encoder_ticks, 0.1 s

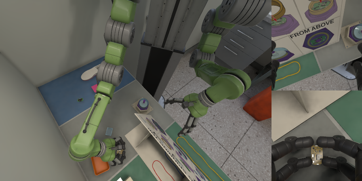R joints 3 27 7 50 75 -120 21, 537 -83 815, -18 56 -81, 95 30 0, 3, tips 18 -11 129, 18 8 128, -18 15 131, -18 -15 131. L joints 1 -41 59 110 140 152 158, 370 112 1007, 19 -36 -91, -87 -50 1, 126, tips 18 74 147, 18 -74 147, -18 -74 147, -18 74 147. Torso joints 769. Base. Camera 623 -63 1553, -52 -4 -85, -23 97 9
2083,2357,2124,2621,2896,686,2282,3,18,-11,129,18,8,128,-18,15,131,-18,-15,131,2060,1581,2720,3295,3642,3775,3842,126,18,74,147,18,-74,147,-18,-74,147,-18,74,147,769,0,0,2048

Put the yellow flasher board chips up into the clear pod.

2083,2358,2124,2620,2896,687,2282,0,18,-10,127,18,4,126,-18,5,126,-18,-5,126,2060,1581,2720,3295,3642,3775,3842,126,18,74,147,18,-74,147,-18,-74,147,-18,74,147,769,0,0,2048
